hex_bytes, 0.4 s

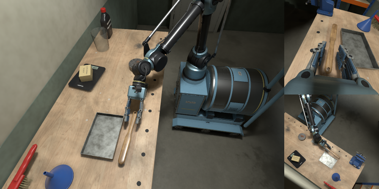R -61 672 375, -18 55 -82, -98 1 22, 44. Camera 735, -2 79 61, 100 2 0

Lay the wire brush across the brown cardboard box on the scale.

7117FA899800800800A24
